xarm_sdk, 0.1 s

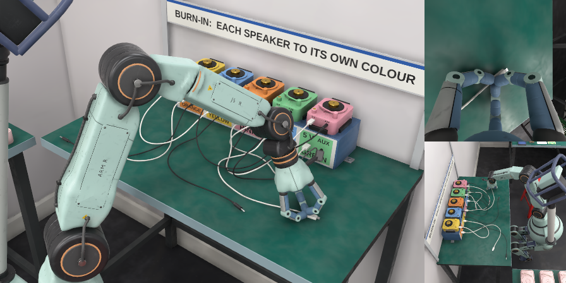R 417 -315 3, 8 -42 -90, -76 -61 22, 2, tips 0 -10 132, 6 3 130, -8 5 131. Base. Camera -481 -704 828, 67 50 -54, 60 -80 1
arm.set_servo_cartesian([417.0, -314.5, 2.7, 166.6, -21.7, -46.4])
arm.set_gripper_position(10)
arm.move_thumb(0.0, -10.1, 131.7)
arm.move_index(5.6, 3.3, 129.7)
arm.move_middle(-8.4, 5.4, 131.4)
base.move(0.0, 0.0, 0.0)

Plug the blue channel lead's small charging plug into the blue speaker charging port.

arm.set_servo_cartesian([417.0, -314.5, 3.7, 166.6, -21.7, -46.4])
arm.set_gripper_position(0)
arm.move_thumb(0.0, -5.1, 128.7)
arm.move_index(1.4, 1.1, 127.6)
arm.move_middle(-2.4, 1.4, 127.4)
